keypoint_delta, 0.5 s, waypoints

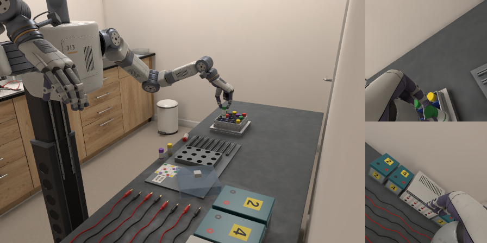R -276 209 652, 0 100 0, 89 0 -45, 96, tips 15 -12 123, 21 106 124, 4 106 125, -13 107 122, -28 104 102. L 196 482 1357, 1 100 -1, -95 1 30, 8, tips 15 -31 124, 15 -61 126, 6 -45 63, -10 -43 56, -22 -42 51. Base. Camera 632, -1 38 92, 100 1 0

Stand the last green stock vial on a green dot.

R500500500 L536507542509500499494500503t502487496i502512496m500501500r500500500l501501501 B500500500
